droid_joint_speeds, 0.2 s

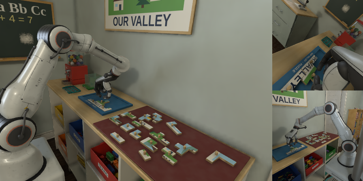R joints -14 26 89 18 84 -131, 571 273 50, -1 4 -100, -23 97 4, 7, tips 24 46 154, 25 87 156, 9 61 100, -14 57 88, -31 57 78. Torso joints 355. Base. Camera 50 -639 479, 63 70 -33, 75 -65 5

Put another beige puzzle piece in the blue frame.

[0.27, -0.22, 0.25, -0.04, 0.03, -0.07, 0.95, 0.000, 0.000, 0.000, 0.000, 0.000, 0.000, 0.000, 0.000, 0.000, 0.001, 0.001, 0.009, -0.002, 0.001, 0.006, 0.000, 0.000, 0.000, 0.00]
